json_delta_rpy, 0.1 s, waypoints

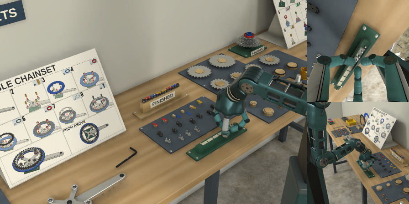R 229 234 22, 0 0 -100, -72 -69 0, 16, tips 0 -17 136, 14 8 136, -14 8 136. Base. Camera -808 363 843, 82 9 -56, 9 -100 -3

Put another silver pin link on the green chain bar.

{"arm": {"position": {"x": 2.0, "y": 0.2, "z": 2.0}, "rotation": {"roll": -0.2, "pitch": -0.1, "yaw": -0.5}, "thumb": {"thumb_x": 0.0, "thumb_y": -0.8, "thumb_z": 1.8}, "index": {"index_x": 0.3, "index_y": 0.0, "index_z": 0.2}, "middle": {"middle_x": -0.3, "middle_y": 0.0, "middle_z": 0.2}}, "base": {"forward": -0.4, "left": 0.0, "turn_left": 0.0}}
